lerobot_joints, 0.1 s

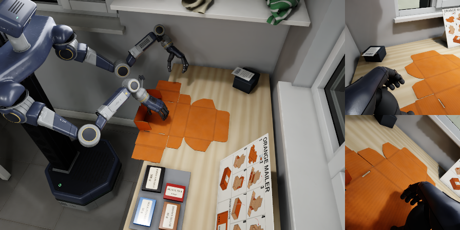R joints -5 67 -67 68 27 -82 61, 576 91 839, 0 1 -100, 100 6 0, 62, tips 15 8 124, 21 85 125, 4 86 125, -12 86 122, -28 88 109. L joints 22 60 22 60 27 -97 -17, 627 357 928, 5 -53 -85, -100 -1 -5, 62, tips 15 -8 124, 21 -85 125, 4 -85 125, -12 -86 122, -28 -88 109. Torso joints 487. Base. Camera 854 -753 1872, -15 63 -76, 98 21 -1
{"right_j1.pos": -4.6, "right_j2.pos": 66.9, "right_j3.pos": -67.3, "right_j4.pos": 68.2, "right_j5.pos": 27.5, "right_j6.pos": -82.0, "right_j7.pos": 61.0, "right_grip.pos": 65, "right_thumb_x.pos": 15.0, "right_thumb_y.pos": 8.4, "right_thumb_z.pos": 124.3, "right_index_x.pos": 21.1, "right_index_y.pos": 85.4, "right_index_z.pos": 125.2, "right_middle_x.pos": 4.0, "right_middle_y.pos": 85.7, "right_middle_z.pos": 125.4, "right_ring_x.pos": -12.3, "right_ring_y.pos": 85.5, "right_ring_z.pos": 121.7, "right_little_x.pos": -27.7, "right_little_y.pos": 87.7, "right_little_z.pos": 109.3, "left_j1.pos": 21.5, "left_j2.pos": 59.8, "left_j3.pos": 22.2, "left_j4.pos": 60.4, "left_j5.pos": 27.2, "left_j6.pos": -97.2, "left_j7.pos": -17.4, "left_grip.pos": 65, "left_thumb_x.pos": 14.7, "left_thumb_y.pos": -8.2, "left_thumb_z.pos": 123.9, "left_index_x.pos": 21.1, "left_index_y.pos": -85.5, "left_index_z.pos": 125.1, "left_middle_x.pos": 4.1, "left_middle_y.pos": -85.4, "left_middle_z.pos": 124.9, "left_ring_x.pos": -12.3, "left_ring_y.pos": -86.0, "left_ring_z.pos": 121.6, "left_little_x.pos": -27.7, "left_little_y.pos": -87.8, "left_little_z.pos": 109.3, "t1.pos": 486.8, "forward.pos": 0.0, "left.pos": 0.0, "turn_left.pos": 0.0}

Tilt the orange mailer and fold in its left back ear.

{"right_j1.pos": -5.9, "right_j2.pos": 65.7, "right_j3.pos": -67.9, "right_j4.pos": 66.9, "right_j5.pos": 25.2, "right_j6.pos": -82.6, "right_j7.pos": 64.4, "right_grip.pos": 64, "right_thumb_x.pos": 15.0, "right_thumb_y.pos": 8.6, "right_thumb_z.pos": 125.0, "right_index_x.pos": 21.0, "right_index_y.pos": 84.8, "right_index_z.pos": 124.9, "right_middle_x.pos": 4.0, "right_middle_y.pos": 85.9, "right_middle_z.pos": 125.5, "right_ring_x.pos": -12.3, "right_ring_y.pos": 85.1, "right_ring_z.pos": 121.7, "right_little_x.pos": -27.6, "right_little_y.pos": 87.7, "right_little_z.pos": 109.3, "left_j1.pos": 21.5, "left_j2.pos": 59.8, "left_j3.pos": 22.2, "left_j4.pos": 60.4, "left_j5.pos": 27.2, "left_j6.pos": -97.2, "left_j7.pos": -17.4, "left_grip.pos": 65, "left_thumb_x.pos": 14.8, "left_thumb_y.pos": -8.0, "left_thumb_z.pos": 123.9, "left_index_x.pos": 21.1, "left_index_y.pos": -85.6, "left_index_z.pos": 125.1, "left_middle_x.pos": 4.1, "left_middle_y.pos": -85.5, "left_middle_z.pos": 124.9, "left_ring_x.pos": -12.3, "left_ring_y.pos": -86.2, "left_ring_z.pos": 121.6, "left_little_x.pos": -27.7, "left_little_y.pos": -87.8, "left_little_z.pos": 109.3, "t1.pos": 486.7, "forward.pos": 0.0, "left.pos": 0.0, "turn_left.pos": 0.0}
